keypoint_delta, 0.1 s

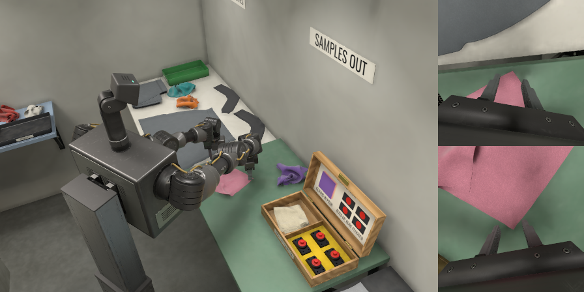R 27 1340 1477, 0 100 0, -4 0 100, 46. L -142 1340 1634, 0 100 0, 100 0 4, 45. Base. Camera 1376, -6 61 79, 100 9 0

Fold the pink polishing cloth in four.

R500516500500501500500500500 L500516500 B500500500
